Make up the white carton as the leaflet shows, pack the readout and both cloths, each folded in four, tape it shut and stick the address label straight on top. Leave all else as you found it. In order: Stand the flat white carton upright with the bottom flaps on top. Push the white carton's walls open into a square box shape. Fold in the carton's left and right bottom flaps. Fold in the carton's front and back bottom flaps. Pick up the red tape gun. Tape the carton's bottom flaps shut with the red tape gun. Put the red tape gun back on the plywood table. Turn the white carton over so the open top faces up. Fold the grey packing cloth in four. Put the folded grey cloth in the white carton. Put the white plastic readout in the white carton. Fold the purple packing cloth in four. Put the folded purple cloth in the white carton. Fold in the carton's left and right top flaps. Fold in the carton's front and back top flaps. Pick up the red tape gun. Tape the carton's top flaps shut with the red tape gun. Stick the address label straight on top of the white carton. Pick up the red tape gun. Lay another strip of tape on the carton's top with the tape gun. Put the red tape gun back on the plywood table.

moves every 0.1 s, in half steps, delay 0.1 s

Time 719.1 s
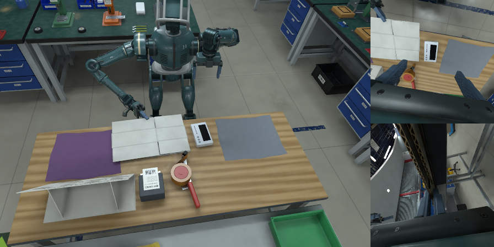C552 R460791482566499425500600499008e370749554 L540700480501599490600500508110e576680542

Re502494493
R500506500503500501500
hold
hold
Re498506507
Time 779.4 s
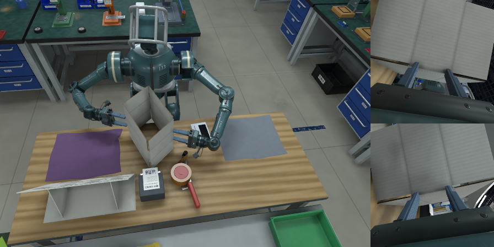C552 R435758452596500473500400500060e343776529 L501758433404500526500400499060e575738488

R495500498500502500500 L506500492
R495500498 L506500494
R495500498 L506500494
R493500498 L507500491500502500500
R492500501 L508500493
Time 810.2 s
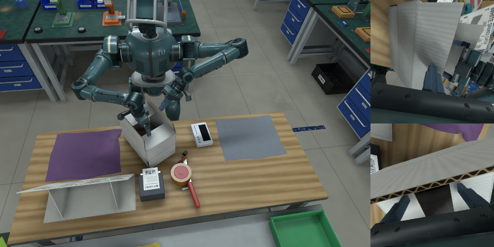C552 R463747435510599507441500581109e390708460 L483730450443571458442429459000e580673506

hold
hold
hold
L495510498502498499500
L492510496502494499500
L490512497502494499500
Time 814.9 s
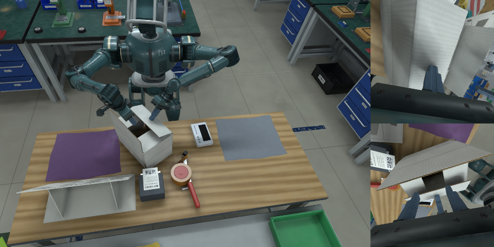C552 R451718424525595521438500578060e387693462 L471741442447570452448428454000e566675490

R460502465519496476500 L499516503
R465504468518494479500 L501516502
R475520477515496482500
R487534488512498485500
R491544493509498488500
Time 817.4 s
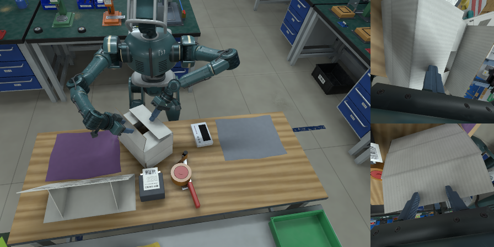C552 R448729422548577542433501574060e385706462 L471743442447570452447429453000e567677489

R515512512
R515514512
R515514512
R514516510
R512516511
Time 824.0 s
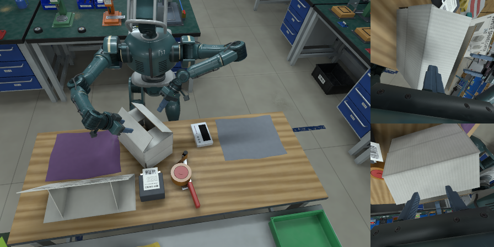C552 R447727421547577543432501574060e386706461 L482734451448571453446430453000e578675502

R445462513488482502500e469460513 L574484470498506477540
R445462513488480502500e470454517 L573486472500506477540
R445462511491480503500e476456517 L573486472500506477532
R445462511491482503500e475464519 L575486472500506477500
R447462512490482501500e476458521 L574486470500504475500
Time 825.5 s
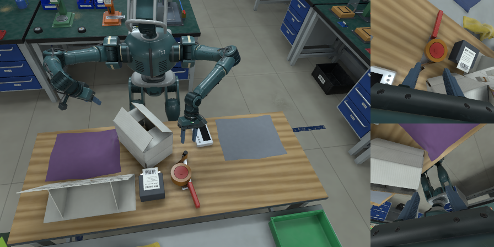C552 R407707442524591535407511534060e358682482 L520744409497590457409480465050e568675491

R460490537492488503500e469484545 L511538424498506477500e451546445
R460490537494488502500e472484546 L511540424498504477500
R463490534494488500500e475486543 L511536428498504477500
R478494521e486492526 L508522457
hold
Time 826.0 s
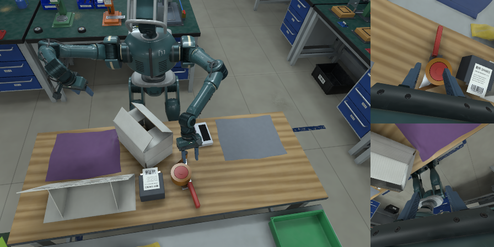C552 R396705451518593531403512523060e350678494 L523754389514590458405500469050e552685477

R501498502 L501500497497500499500
hold
hold
L498498501 B501500500
B510501500
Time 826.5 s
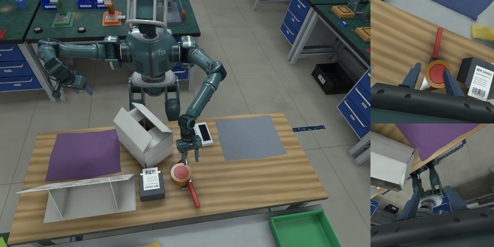C552 R396704452518593531403512523060e349678496 L523754389514589457405501469050e551686476

L500500500 B524502500
B534503500
B535503500
B524502500
hold
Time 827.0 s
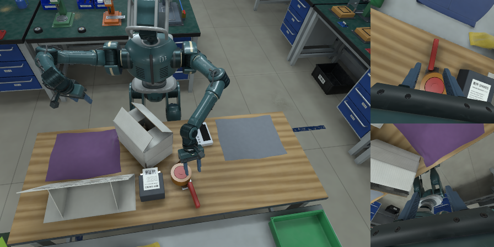C552 R399705437518593531403511523060e351678483 L526755374514589457405500469050e553686463

hold
hold
hold
hold
hold
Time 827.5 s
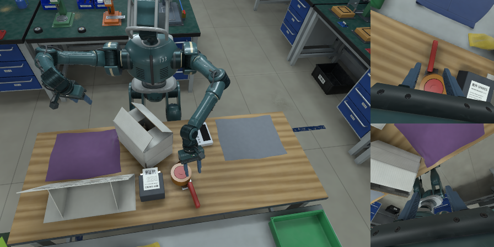C552 R399705437518593531403512523060e352678481 L526754374514589457405500469050e553686461

hold
hold
L502524493
L502548487
L500558483
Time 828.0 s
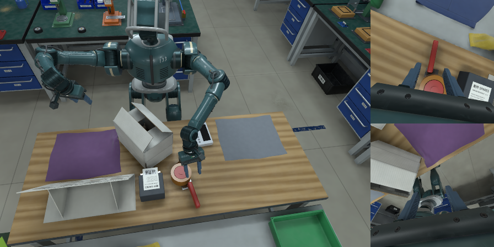C552 R399704437518593531403512523060e352678481 L526758373514589457405501469050e553687461

L502554482500498500500
L503554484
L501554485
L501556485
L501552485
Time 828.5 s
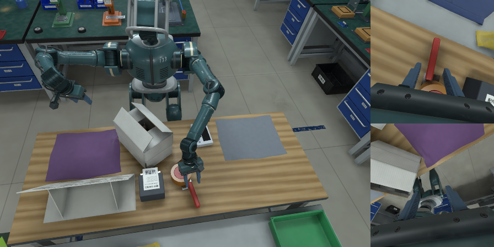C552 R399704437518593531403512523060e352678481 L527773368515589457405501468050e548698457

L501530491
L499510498
hold
L502500499501498502500
hold
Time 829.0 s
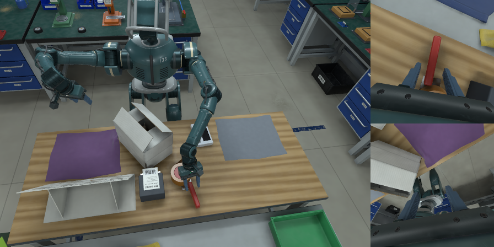C552 R399704437518593531403512523060e352678481 L527779367515589457405500468050e546704455

L500500500500500500500
L500502500
L501512497
L502524495
L502530495
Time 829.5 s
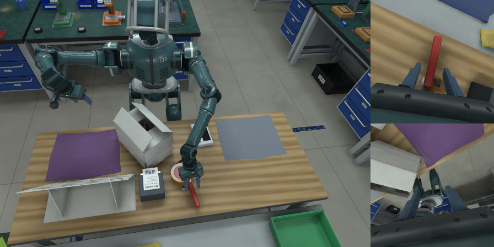C552 R399704437518593531403512523060e352678481 L527781366515589457405500468050e545705455

L502530495
L500530494
L500530494500502500500
L502530495
L502528495
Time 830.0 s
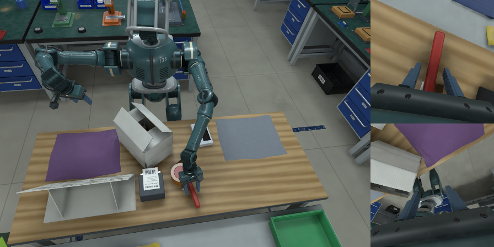C552 R398704437518593531403512523060e352678481 L528789365514589457405500469050e542712454

L501518496
hold
hold
hold
L503500501500500500460
L501500502500500500460
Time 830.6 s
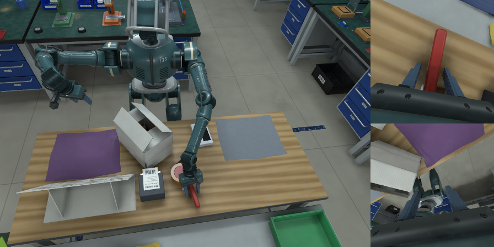C552 R399704437518593531403512523060e352678481 L528792364514589457405500469050e540715454

L500500500500500500460
L500500500500500500462
L500500500
hold
hold
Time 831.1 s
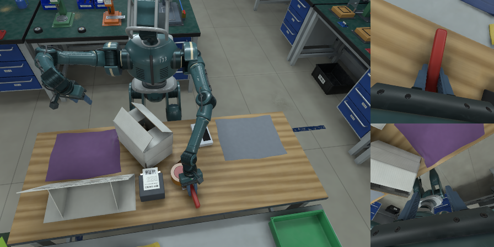C552 R399704437518593531403512523060e352678481 L528792364514589457405500469022e541715454

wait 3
L503484501
L504468505
L503456508
L501454510
L501458510
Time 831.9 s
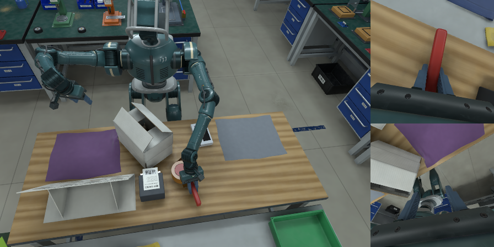C552 R399704437518593531403512523060e352678481 L529786365515589456405500469022e544710455

L501462508
L502476506
hold
hold
hold
L498470511494506506500
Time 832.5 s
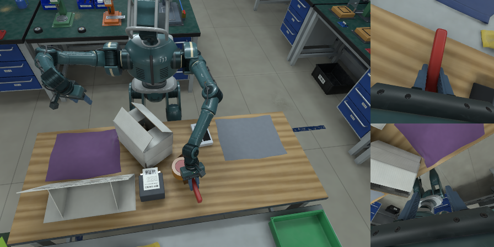C552 R399704437518593531403512523060e352678481 L529780366515589456405500469022e547705456

L498440520486512509500e567458527
L499426526483512512500e575452537
L497430527483512512500
L496432525482514510500
L496432525482514510500
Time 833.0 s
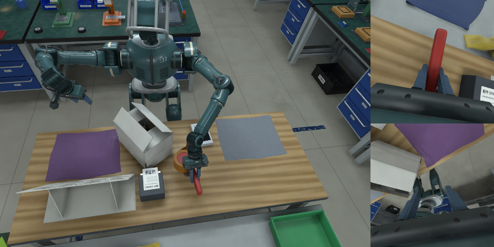C552 R399704437518593531403512523060e352678481 L529766371504582444403490478022e562695463

L496430525482514510500
L496430525484514510500
L498432524484512510500e542480542
L498432524482512510500e541482545
L496432525482514510500e539488544
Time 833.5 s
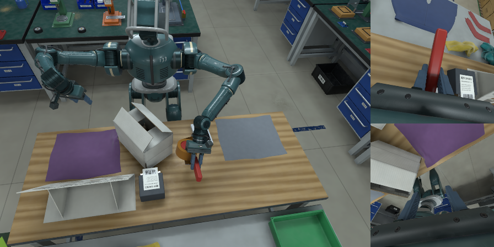C552 R399704437518593531403512523060e352678481 L528747377489570430402479494022e575688475

L496430525482514510500e537492544
L497430527483514512500e534496543
L497434527482514510500e532498544
L490446527482512510500e528504537
L482458527482512510500e523512528
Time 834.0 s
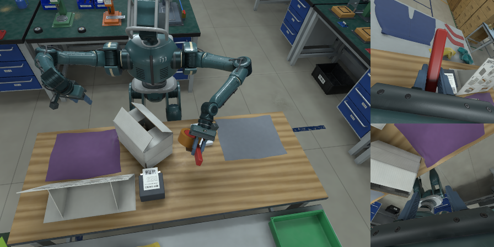C552 R399704437518593531403512523060e352678481 L527728384473554420405471512022e586686488

L478464529482514510500e522518526
L476464529482514510500e523518528
L478464529482514510500e517516524
L478464529482514510500e517518524
L479464531482514510500e517520524
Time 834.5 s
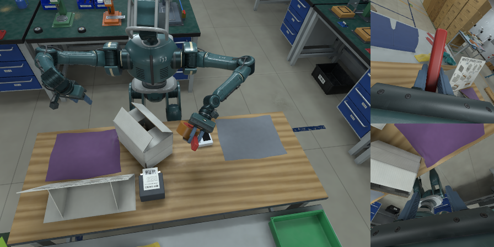C552 R399705437518593531403512523060e352678481 L522718392459536416411466529022e592691495

L479464531482514510500e513522519
L477464531482514509500e513524519
L479464531482512510500e510524516
L479464531482512510500e509528514
L479464531482514510500e508532512
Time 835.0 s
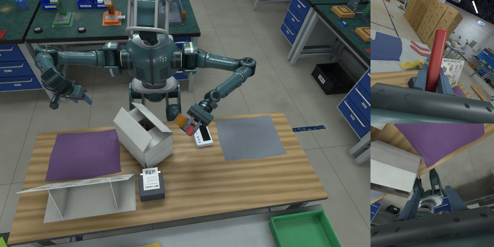C552 R399705437518593531403512523060e352678481 L516708400446516417418466547022e596698501

L479464531482514510500e508538510
L479464531482514509500e507540508
L479462531482514509500
L479462531481514511500
L480462533481512511500
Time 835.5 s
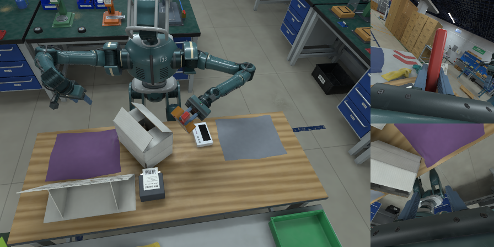C552 R399704437518593531403512523060e352678481 L510698409435496424429469563022e598708504

L482462532482512510500
L482460532482514510500
L480460533480514509500
L480462534480514509500
L482462534481514511500
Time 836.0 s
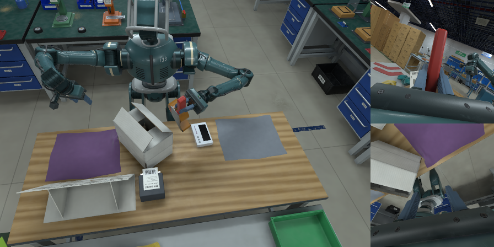C552 R399704437518593531403512523060e352678481 L505688417427477436440477576022e597719504

L482462534481514511500e492526490
L482462534481512511500
L482460534481512511500
L485466531482512509500
L491478518489508506500
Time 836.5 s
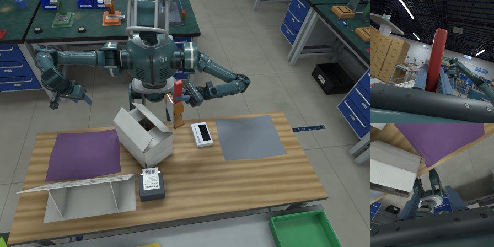C552 R399704437518593531403512523060e352678481 L500678427423459451452487587022e595727501

L496492506
hold
L500498500500500500500
hold
hold
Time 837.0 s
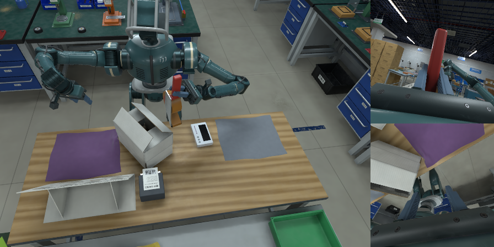C552 R399704437518593531403512523060e352678481 L499675429422454456455491589022e594728500

hold
B498497504
B494491510
B490484517
B486477523
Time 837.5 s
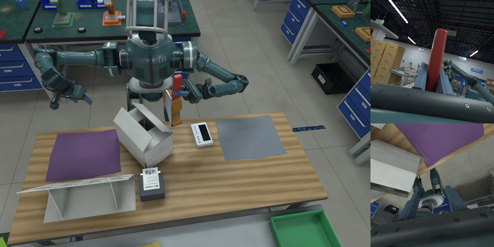C552 R398704437518593531403511521060e351678480 L499675431423455455454491588022e593727502

B484472528
B482469532
B480467535
B479466536
B480466536
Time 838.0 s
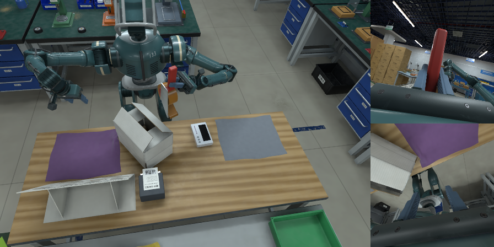C552 R393704438514593533401511509060e342678475 L493675444429455446443491582022e580727524

B481467534
L499500498 B483470531
B485475527
B489481521
B492487514
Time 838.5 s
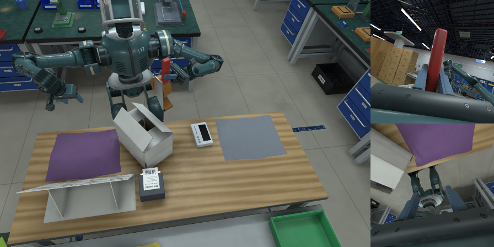C552 R388704437510593535401512497060e332678468 L487675455436455438434491575022e562728546

B496493508
hold
hold
hold
hold
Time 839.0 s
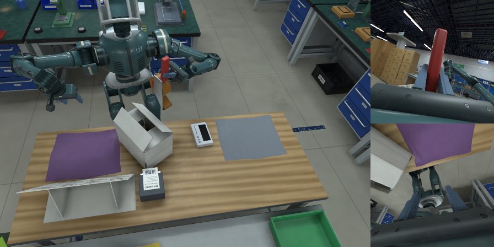C552 R388704437509593535401512495060e330678466 L486675457437455437433491573022e558728551

hold
R533506486496494499522
R568512472491486499500
R582514469492484501500
R580514470491484499500e568480470
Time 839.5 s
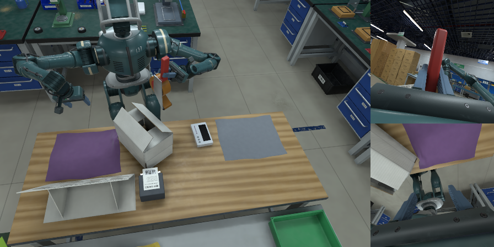C552 R397706433507595532401512488076e336676463 L486675457437455437433491573022e558728551

R578514468491484499500e569482474
R578512468491484499500e572488475
R580514468491484499500
R580514468489484498500
R580514468489484498500
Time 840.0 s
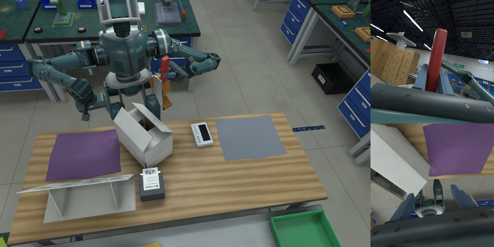C552 R419710424503597525405510472082e356673455 L486675457437455437433491573022e558728551

R580514468491484499500
R582514467491484499500e588502492
R580512468489484500500e590502498
R579510470489484500500e594510501
R579512470490484497500e596518502
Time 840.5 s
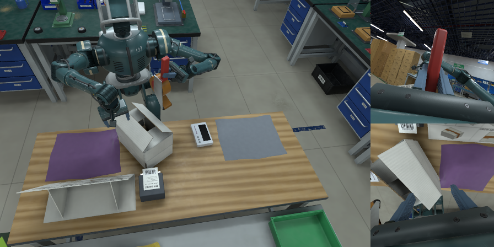C552 R442713416500599516410507457082e381674452 L486675457437455437433491573022e558728551

R576512469490484497500e601522509
R572512470491486499500e609528521
R561514493491486499500e576518518
R550518521491486499500
R542520534491486499500
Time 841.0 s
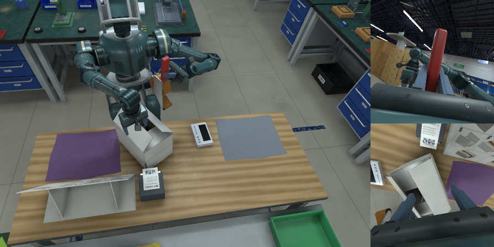C552 R461718411500600508418504443082e407680455 L486675457437455437433491573022e558728551

R542522536491486499500
R545522537491486499500
R543522538491486499500
R529514528496490499500
R512506511
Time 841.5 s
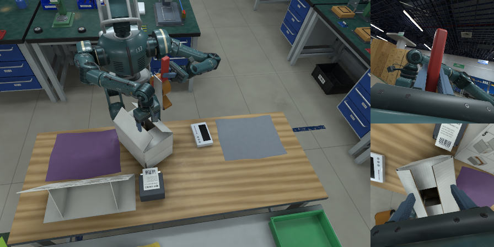C552 R473723421500600500426500433082e407679456 L486675457437455437433491573022e558728551

Re501496504
hold
hold
R501516502500500500496 L485500512497500499500
R503532503 L469502521497500497500
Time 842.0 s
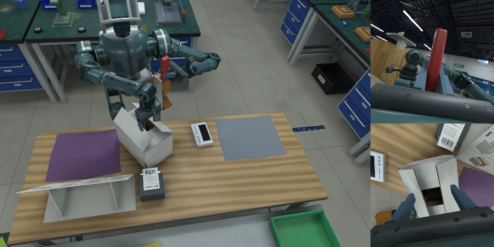C552 R474724422500600500426500432082e408679456 L486675457437455437432491573022e558728551

R503538503 L464502525497500497500
R503536503499500498477 L466502525497500497500
R501528504 L466502525495500498500
R501522502500500500500 L464502525495500498500
R500518500 L465502527497500497500
